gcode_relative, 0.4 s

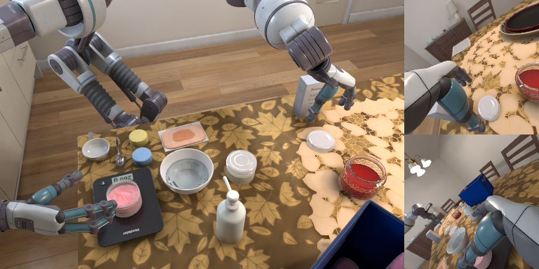R 570 -655 154, 21 94 -26, 98 -22 1, 115, tips 22 -10 153, 30 126 155, 6 125 154. L 974 -84 139, 0 1 -100, -59 -81 -1, 108, tips 22 6 153, 30 -122 154, 6 -122 155. Camera 1009 -897 768, -36 61 -71, 87 49 -1

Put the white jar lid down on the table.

T1 G91 G1 X-1.6 Y-8.7 Z13.6
T2 G91 G1 X-0.8 Y-0.2 Z9.2 A0.0 B0.0 C0.0 S108.2
